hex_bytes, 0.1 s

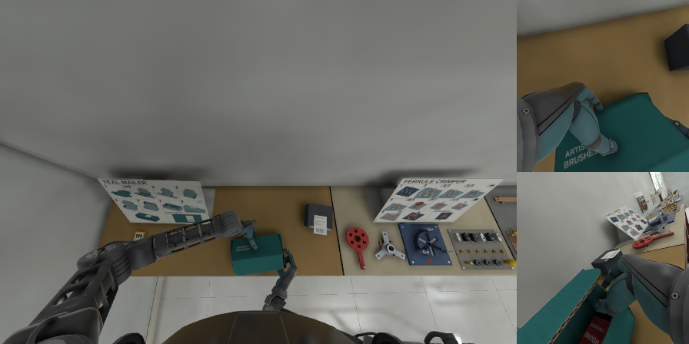R 106 859 -56, -25 39 89, 94 -12 32, 11, tips 15 28 124, 15 65 125, 6 43 74, -10 40 66. L -16 845 -3, 40 63 -67, 5 -74 -67, 45, tips 15 -5 124, 15 -88 125, 6 -43 74, -10 -40 66. Base. Head 0 69. Camera 1696, 0 93 36, 100 0 0

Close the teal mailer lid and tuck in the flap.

8047F17A08418067E4E3D80080080080080080080080080080080080080080080080080080088F80C7F47FF800800800800800800800800800800800800800800
